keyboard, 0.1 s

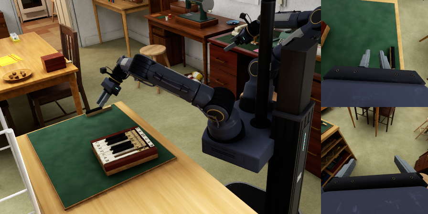R 316 598 1718, -70 59 40, 43 -9 90, 110. L -358 745 1444, -61 70 -36, -51 0 86, 25. Base. Camera 844, -4 48 88, 100 9 0

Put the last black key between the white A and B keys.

L> a9 f3 w17 q1
